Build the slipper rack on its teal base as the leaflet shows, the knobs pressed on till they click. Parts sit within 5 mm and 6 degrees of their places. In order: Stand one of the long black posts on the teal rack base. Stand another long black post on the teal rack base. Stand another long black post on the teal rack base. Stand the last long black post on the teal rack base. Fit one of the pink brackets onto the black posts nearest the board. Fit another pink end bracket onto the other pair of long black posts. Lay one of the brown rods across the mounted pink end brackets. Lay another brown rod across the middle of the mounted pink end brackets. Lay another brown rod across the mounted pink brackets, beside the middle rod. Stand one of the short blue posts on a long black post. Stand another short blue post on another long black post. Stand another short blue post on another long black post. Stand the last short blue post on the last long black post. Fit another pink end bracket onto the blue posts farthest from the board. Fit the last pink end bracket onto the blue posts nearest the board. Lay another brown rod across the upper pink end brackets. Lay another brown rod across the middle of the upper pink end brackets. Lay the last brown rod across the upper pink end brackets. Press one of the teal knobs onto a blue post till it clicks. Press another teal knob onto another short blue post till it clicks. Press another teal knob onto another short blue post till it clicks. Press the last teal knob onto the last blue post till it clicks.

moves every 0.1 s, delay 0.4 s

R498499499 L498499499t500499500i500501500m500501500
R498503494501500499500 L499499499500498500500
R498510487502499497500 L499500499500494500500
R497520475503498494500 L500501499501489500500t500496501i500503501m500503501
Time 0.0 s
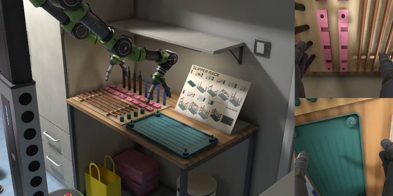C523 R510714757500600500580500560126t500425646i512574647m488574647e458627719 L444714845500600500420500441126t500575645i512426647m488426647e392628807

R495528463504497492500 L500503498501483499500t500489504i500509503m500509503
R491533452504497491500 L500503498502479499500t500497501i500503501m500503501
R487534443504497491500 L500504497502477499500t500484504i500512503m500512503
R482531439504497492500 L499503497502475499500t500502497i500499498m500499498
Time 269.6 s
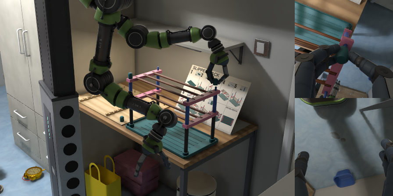C523 R500730601500600500589500546126t500425646i512574647m488574647e441646644 L578665692493600502584507446013t500514644i512486646m488484646e482615718

L499507500
hold
hold
hold
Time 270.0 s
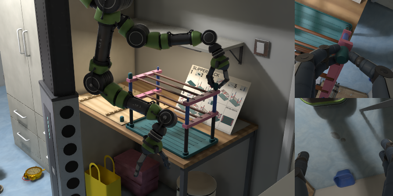C523 R499730601500600500589500546126t500425646i512574647m488574647e441646644 L578671692493600502584507446013t500514644i512486646m488484646e482615718

hold
L498505501
L498510501t500480492i500520491m500522490
L498513500
L498516501
L497516501
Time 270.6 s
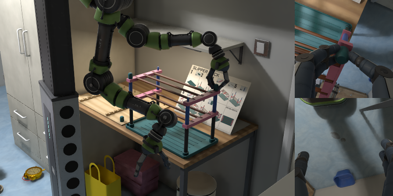C523 R499730601500600500589500546126t500425646i512574647m488574647e441646644 L579671692494600502584507446012t500514644i512486646m488484646e483615718

L497516502t500477488i500518493m500518493
hold
L496515502
L496510502
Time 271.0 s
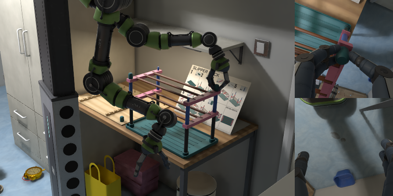C523 R499730601500600500589500546126t500425646i512574647m488574647e441646644 L579672692495600502584506446012t500515644i512487645m488485645e483614718

L495505502
L496500502
L496496501
L497494501
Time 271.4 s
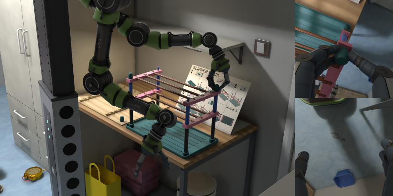C523 R499730601500600500589500546126t500425646i512574647m488574647e441646644 L579672692494600502584506446012t500514643i512486645m488484645e483613718

L497493501
hold
hold
hold
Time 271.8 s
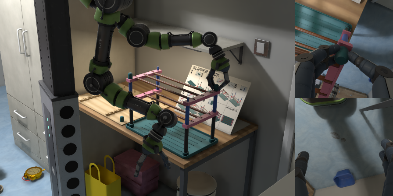C523 R500730601500600500589500546126t500425646i512574647m488574647e441646644 L579672692493600503584507446012t500514643i512485646m488484646e483614718

hold
hold
hold
hold
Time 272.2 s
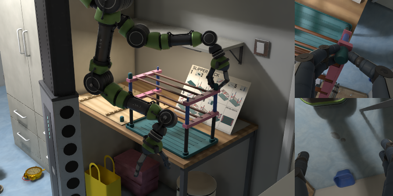C523 R499730601500600500589500546126t500425646i512574647m488574647e441646644 L578670692493600502584507446012t500514643i512485646m488484646e482615718

L498498500
hold
L498498500t500479490i500520492m500520492
hold
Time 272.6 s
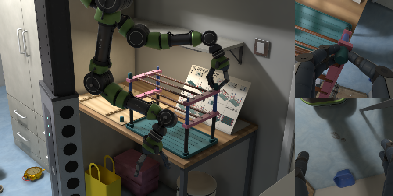C523 R500730601500600500589500546126t500425646i512574647m488574647e441646644 L579670692493600502584507446012t500514643i512485646m488484646e483615718

hold
L499501501
L499504501t500483492i500515494m500515494
Lt500494498i500505498m500505498
Lt500501500i500499500m500499500
Lt500502500i500498500m500498500
Lt500503500i500497500m500497500
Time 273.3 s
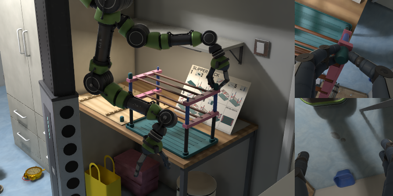C523 R500730601500600500589500546126t500425646i512574647m488574647e441646644 L579670692493600502584507446012t500514643i512486646m488484646e483615718

Lt500503500i500496500m500496500
Lt500508501i500492500m500494500
Lt500506501
Lt500505501
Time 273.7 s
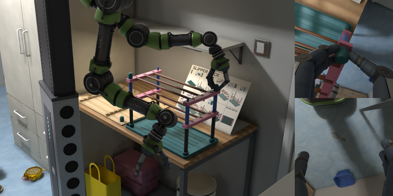C523 R500730601500600500589500546126t500425646i512574647m488574647e441646644 L579671692493600502584507446018t500517644i512483646m488481646e483615718

hold
hold
Lt500501500
hold
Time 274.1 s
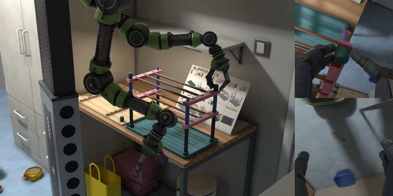C523 R500730601500600500589500546126t500425646i512574647m488574647e441646644 L579671692493600502584507446031t500524645i512476646m488476646e483615718

hold
L499488500t500503500i500498500m500498500
L499478501t500504500i500497500m500496500
L497471503m500497500
L492471508
L483475516500499500500
L473479526500498500500
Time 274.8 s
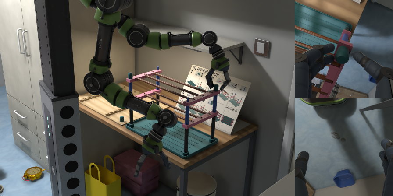C523 R500730601500600500589500546126t500425646i512574647m488574647e441646644 L579669692493600502584507446036t500527645i512474646m488474647e483615718

L462482536500497499500
L454483544500496499500
L448484549500496498500
L445485551500496499500
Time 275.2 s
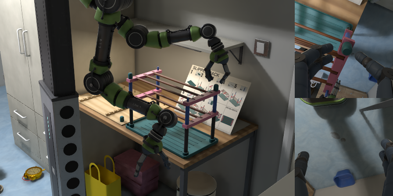C523 R500730601500600500589500546126t500425646i512574647m488574647e441646644 L575661696494600502584506446040t500529645i512473646m488472647e480618720

L444487552500496499500
L443489552500496499500
L443492552500496499500
L443494552500496499500
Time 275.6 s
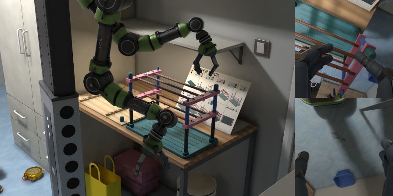C523 R499730601500600500589500546126t500425646i512574647m488574647e441646644 L561656710496600502587504450040t500529645i512473646m488472647e467630726

L443497552500496499500
L443500552500495500500
L442504552500495500500
L442507551500495500500
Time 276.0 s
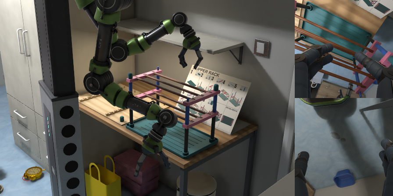C523 R500730601500600500589500546126t500425646i512574647m488574647e441646644 L544653726498600501589503454040t500529645i512473646m488472647e454639733

L443510550500496500500
L443513550500496500500
L444516549500496499500
L445520548500496499500
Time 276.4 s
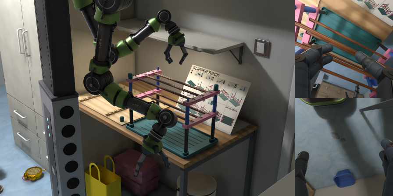C523 R499730601500600500589500546126t500425646i512574647m488574647e441646644 L527654742499600501591501459040t500529645i512473646m488472647e439644737

L446524547500496500500
L448528545500496500500
L451534542500496500500
L456539538
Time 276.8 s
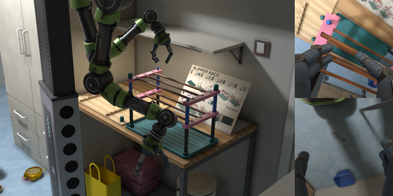C523 R499730601500600500589500546126t500425646i512574647m488574647e441646644 L509659757500600500593500462040t500529645i512473646m488472647e424648737

L463549531501497500500
L470557525
L478566518
L484570512500499500500
